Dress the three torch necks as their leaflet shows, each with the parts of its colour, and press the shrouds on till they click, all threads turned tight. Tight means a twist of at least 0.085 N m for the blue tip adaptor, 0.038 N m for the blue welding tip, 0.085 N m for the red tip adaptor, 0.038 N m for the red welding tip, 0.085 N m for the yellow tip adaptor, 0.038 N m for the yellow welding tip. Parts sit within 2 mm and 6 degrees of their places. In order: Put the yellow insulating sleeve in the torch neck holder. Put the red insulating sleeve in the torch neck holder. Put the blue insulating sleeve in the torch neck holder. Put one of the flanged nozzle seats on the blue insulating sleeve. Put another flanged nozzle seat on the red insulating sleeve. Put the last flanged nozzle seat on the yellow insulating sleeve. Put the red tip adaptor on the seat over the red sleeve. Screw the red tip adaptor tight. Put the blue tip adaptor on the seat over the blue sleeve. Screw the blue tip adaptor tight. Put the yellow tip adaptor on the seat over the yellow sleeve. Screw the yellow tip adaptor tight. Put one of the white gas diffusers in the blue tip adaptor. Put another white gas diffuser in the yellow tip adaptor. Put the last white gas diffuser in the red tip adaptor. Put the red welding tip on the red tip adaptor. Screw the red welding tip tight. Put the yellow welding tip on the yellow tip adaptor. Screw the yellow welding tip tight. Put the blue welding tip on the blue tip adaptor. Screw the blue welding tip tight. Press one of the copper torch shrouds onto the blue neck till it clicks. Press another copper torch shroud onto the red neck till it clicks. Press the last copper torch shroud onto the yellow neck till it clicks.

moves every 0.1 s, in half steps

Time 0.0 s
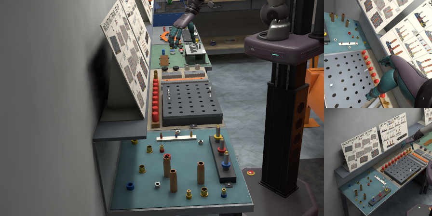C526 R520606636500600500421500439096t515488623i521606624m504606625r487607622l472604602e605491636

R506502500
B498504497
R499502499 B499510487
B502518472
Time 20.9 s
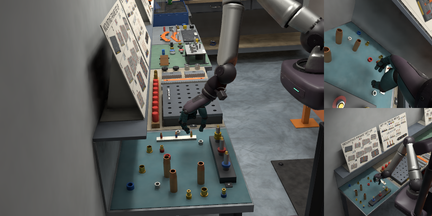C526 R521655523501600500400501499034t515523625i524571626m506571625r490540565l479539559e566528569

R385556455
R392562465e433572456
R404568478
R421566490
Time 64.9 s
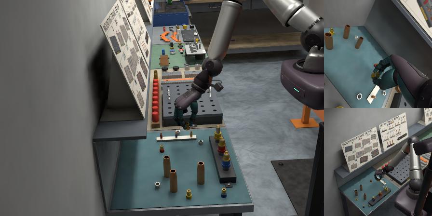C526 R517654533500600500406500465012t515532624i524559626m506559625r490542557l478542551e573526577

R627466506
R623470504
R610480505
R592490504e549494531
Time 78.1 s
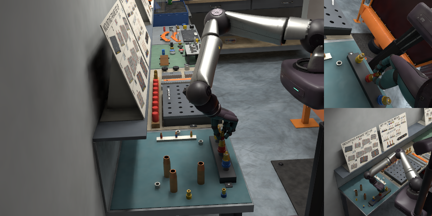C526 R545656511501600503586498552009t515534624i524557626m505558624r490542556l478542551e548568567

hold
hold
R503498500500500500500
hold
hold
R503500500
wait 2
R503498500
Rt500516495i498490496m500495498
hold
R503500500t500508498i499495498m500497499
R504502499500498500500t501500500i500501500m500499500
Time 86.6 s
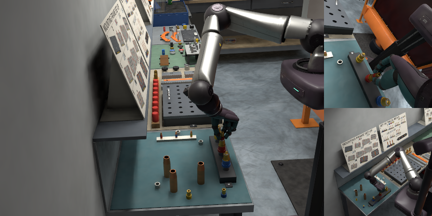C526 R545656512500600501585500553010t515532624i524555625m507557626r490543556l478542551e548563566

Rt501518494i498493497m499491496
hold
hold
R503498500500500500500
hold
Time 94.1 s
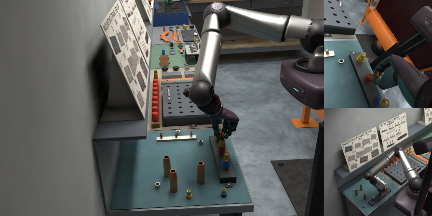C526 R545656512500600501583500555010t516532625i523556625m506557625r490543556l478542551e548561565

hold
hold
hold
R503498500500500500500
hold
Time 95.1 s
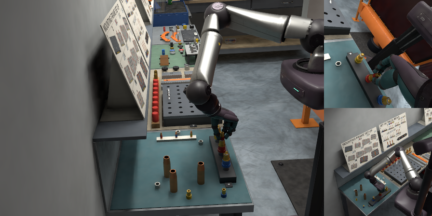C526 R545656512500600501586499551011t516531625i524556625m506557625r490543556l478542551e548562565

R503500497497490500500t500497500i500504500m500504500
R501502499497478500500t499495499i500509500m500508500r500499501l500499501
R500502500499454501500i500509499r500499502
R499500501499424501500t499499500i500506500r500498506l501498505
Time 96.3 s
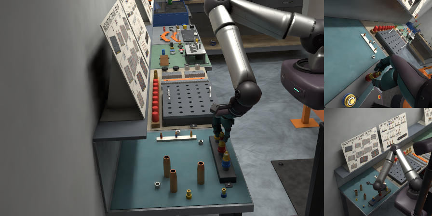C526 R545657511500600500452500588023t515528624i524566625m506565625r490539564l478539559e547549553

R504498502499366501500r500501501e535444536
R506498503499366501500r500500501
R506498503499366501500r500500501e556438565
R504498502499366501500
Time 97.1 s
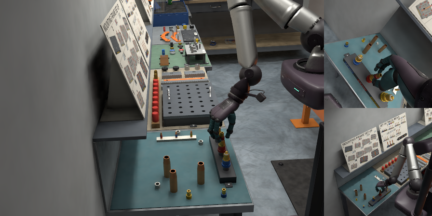C526 R545656510500600500412500453023t515528624i524566625m506565625r490540566l478539559e566530572

R503500509499366499500
R500500508500370500500
R498500510500384500500
R496500510500408500500
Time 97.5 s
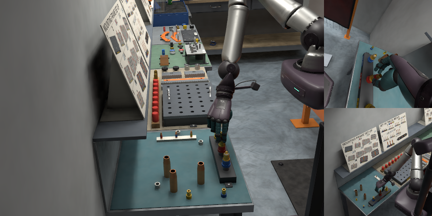C526 R546656510500600500468500405023t515528624i524566625m506565625r490540566l478539559e575536587

R496498507499444499500
R497498503
hold
hold
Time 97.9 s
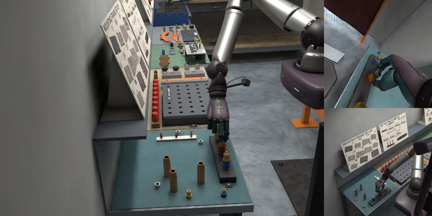C526 R545656511500600500492500400023t515528624i524566625m506565625r490540566l478539559e577543593

hold
Rt500505500i500495500m500495500
hold
Ri500494500m500495500
Ri500494500m500495500
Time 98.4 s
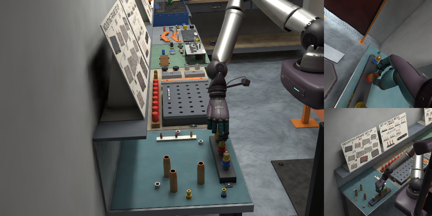C526 R545656511500600500492500400015t515531625i524561626m506561625r490540566l478539559e577543593

Rt500499500i500494500m500495500
Ri500494500m500500499
Rt500506499i499498499m500497499
Rt501514496i499496498m500495497r500501498l501500498
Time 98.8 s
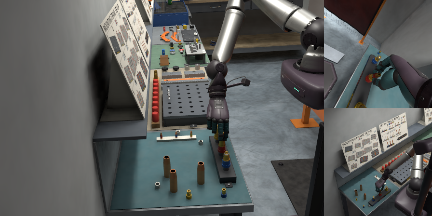C526 R545656511501600500492500400012t515530625i524556626m506559625r490540566l478539559e577543593

Rt501516495i498496497m500493497r500500497
Rt501513496i499495498m500494497l501500497
R503500500500510500500i499494498m500493498r500500497
R503500500500538500500i499493498r500500497l500500498
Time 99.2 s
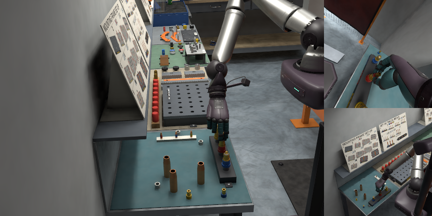C526 R545656511501600500491500400010t515533624i524557625m506559625r490540563l479539556e577543593

R503500500500572500500r500500497l500500498
R503500500500604500500t501513496m500492496r500500497l500500498
R503498500500624500500t502515496i498493498r500500497l500501498e457426403
R503498500501634501500t502517494i498493497m499491495l500501498
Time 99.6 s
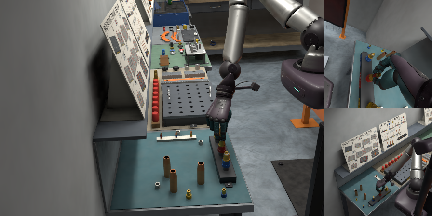C526 R545656511501600499452500412010t515533624i524556625m507559626r491540560l479540554e573532583

R503500503501636501500t503519494m499491496r500501498l500501498e429482399
R504500504503636500500l500501498
R504500504503638500500i499495498e417536410
R506500503504638499500r499501499l500501499
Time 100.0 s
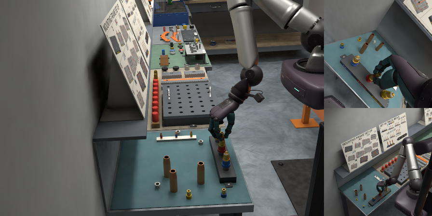C526 R545656511500600498402500481009t515533624i524556625m506558626r491541557l478541552e561532568

R506500503504638499500e424562418
R507500502504636499500
R508500500503636500500t502517494i498493498r500501499e446568441
R507500499503636500500
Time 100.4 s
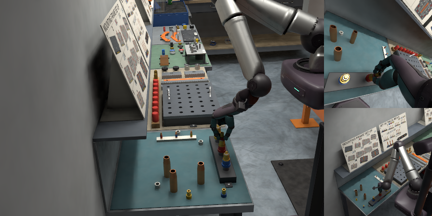C526 R545657511499600499418500557009t516534624i524557625m506558626r490542557l478542551e550541556

R507500499501636499500e468564472
R506500497500636497500i498491497r500501499
R506500497500636497500
R506500497500636497500e490550515
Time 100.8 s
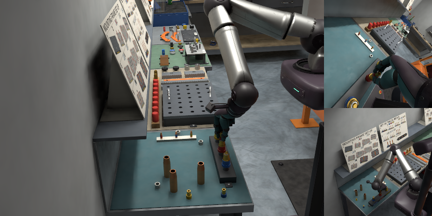C526 R545657511499600500483500598009t516534624i525558626m506559626r490543556l478542551e546551552

R504500499499636499500
R504500499499636499500
R503500500499630499500i497490496e510538554
R503500500499618499500
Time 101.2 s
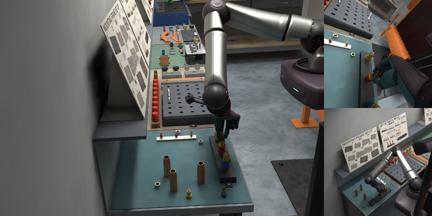C526 R545657511500600501557500582009t517534624i525558626m506558625r490543556l478542551e546558558

R504500502499596499500
R504500502500560500500
hold
R504500499
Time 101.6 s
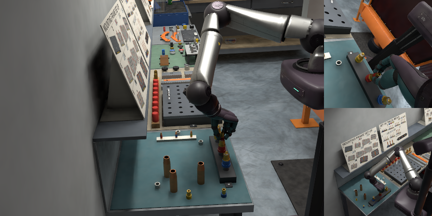C526 R545657511500600501586499551009t517533624i524557625m506557625r490543556l478542551e548560564

hold
R504500499497498500500
Rt499517495
hold
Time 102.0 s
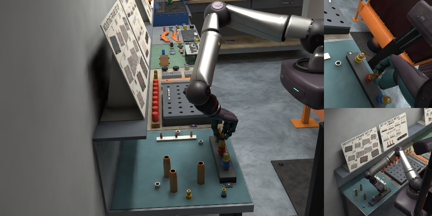C526 R545657511500600501587499550009t517533624i524557625m506557625r490543556l478542551e548561564

R503498500500500500500
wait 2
R503500500
Ri498492497m500493497
R503500500499496501500t499508498i499496499m500497499
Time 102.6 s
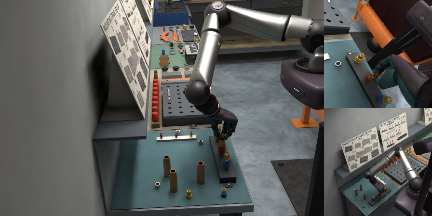C526 R545657511501600501587499549009t516533625i524557625m506557625r490543556l478542551e548561564

R504500499499494501500t500499500i500501500m500501500
R504500499499490501500t500498500i500502500m500502500
R504500499499488501500t500496500i500504500m500504500
R503500500499470501500t499494500i500508500m500507500r500498502l500499502
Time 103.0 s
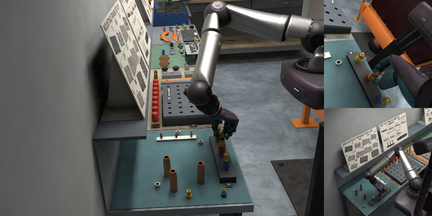C526 R545657511500600501585499552015t517530625i525560626m506560626r490543556l478542551e548560564

R500500500499442501500t499495499i500508499r500499503l501498503
R500500500500410500500t499499500i499505500r500498507l501498506
R500500500500386500500i499501500e486478447
R501498499500370500500t499502500r500499503
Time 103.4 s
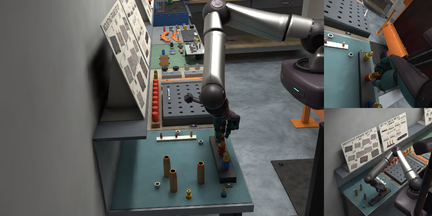C526 R545657511500600500548500588024t516527625i524567626m506566626r490540562l479540557e546557558

R503498500500364500500r500500502l500500502e495468463
R503498500500362500500i500499500r500500502l500500502
R504498502501362501500
R503498500501360501500r500500502e514450495
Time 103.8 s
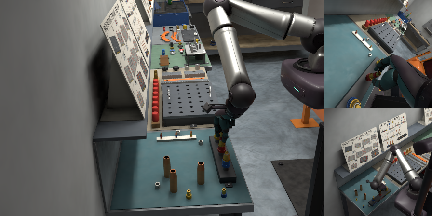C526 R545657511500600500470500595023t515528624i524566626m506566626r490540564l479539559e545551552

R504498502500360500500r500500502l500500501
R504498502500362500500
R506498503500362500500e541438546
R506498503499362501500
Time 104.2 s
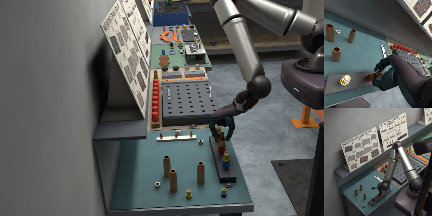C526 R545657511500600500410500544023t515528624i524565626m506566626r490540566l478539560e550541555

R506498503499362501500e565438579
R503498503499362501500
R503498503499362501500e583448590
R503498506500368500500
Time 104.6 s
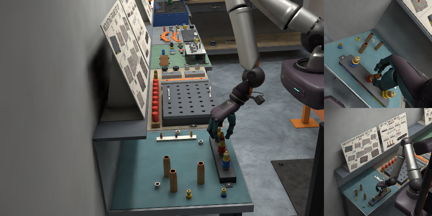C526 R545657510500600500406499466023t515528624i524565626m506566626r490540566l478539560e561532567

R501498507500382500500
R501500510500414500500
R500500508500450500500
hold
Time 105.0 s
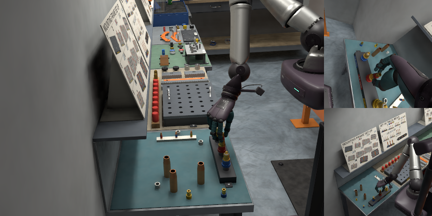C526 R545657511500600500432500427023t515528624i524565626m506566626r490540566l478539560e570529577

hold
hold
Rt500501500i500498500m500498500
Rt500505500i500494500m500494500
hold
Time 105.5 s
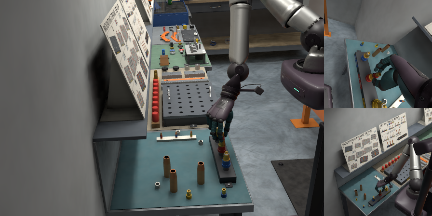C526 R545657511500600500433500426021t515529624i524565626m506565626r490540566l478539560e571530578

Rt500505500i500494500m500494500
Rt500500499i500494500m500494500
Ri500496500m500499500
Rt501510497i499496498m500496497r500500499l501500499
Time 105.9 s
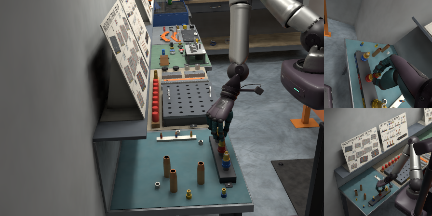C526 R545657511500600500432500426013t515531624i524558626m506559626r490540566l478539560e571530578

Rt502519494i498493496m499492495r500500497l501500497
Rt502521493i498492496m499491495
R503498500500520500500t502516495i499493497m500493496r500500497
R501498499499550499500m500493497r500500497l500500498e475496468
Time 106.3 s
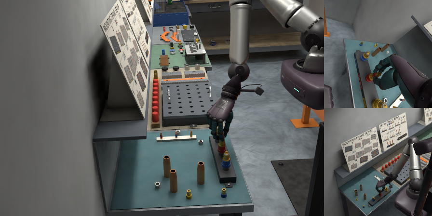C526 R545657511500600500429500430010t515534624i524558625m506559625r490540563l479540557e571530578

R501498499499586499500l500500498
R503498500500614500500t502516495i498493498m500492497r500500497l500500498e437516431
R504498502501630501500t502519493i498492497m500491496r500500497l500501498
R506500503503636500500t503521492i498492497m500490495l500501498
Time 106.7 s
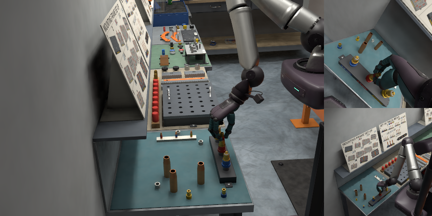C526 R545657511500600498401500486010t514533624i524557625m507559625r490540559l479540554e562532569

R506500503503638500500t503523492i498491497r500501497l500501498e424558415
R507500502504640499500t504522492l500501498
R506498500504640499500l500501498e444568435
R506498500501640499500m499489495r499501499
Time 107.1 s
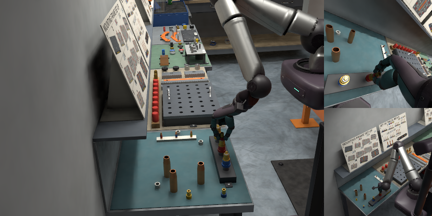C526 R545657511499600499421500561009t515534624i524557625m507559625r490541557l478541552e550541556

R506500497501640499500
R506500497501640499500e474560484
R504500499501640499500i498490496r500502499
R503500500500638500500
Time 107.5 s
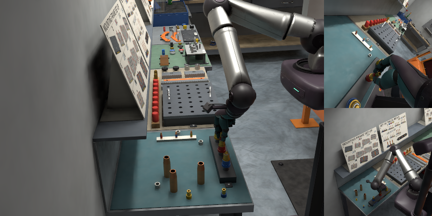C526 R545657511499600500479500598009t515534624i524558626m507559625r490542556l478542551e546551552

R504500502499624499500e497542525
R504500502499602499500
R504498502499576499500
R504498502499554499500
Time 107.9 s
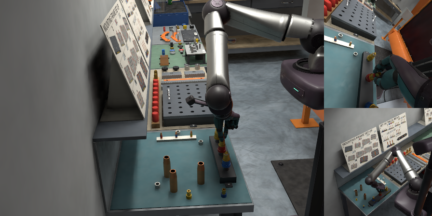C526 R545657511500600501545500589008t511535623i525557625m507560626r490543556l478542551e545557556

R507498502499536499500t508520493m498487494
hold
Rt510520492
Rt509521492i496489496m500492496
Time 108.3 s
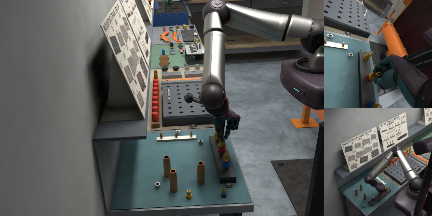C526 R545657511500600500556500583007t513534624i525558625m505556624r490543556l478542551e546558558

hold
R501500501
R501500501500502500500t509521492i497487495
R501500501500510500500
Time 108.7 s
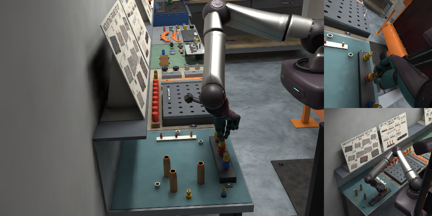C526 R545657511500600500556500583008t513534624i524559626m506556624r490543556l478542551e546558558

R501500501500522500500e503508511
R501500501500530500500
R501500501499530501500
R500500503500522503500i497486494m499495498
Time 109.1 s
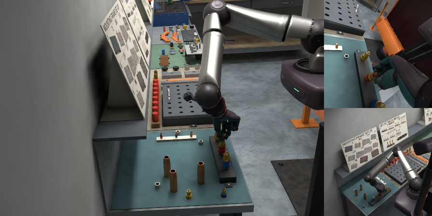C526 R545657511500600500568500573007t513535624i524559626m506555624r490543556l478542551e546559559

hold
R500498503500504500500
Rt511521492m500496498
hold
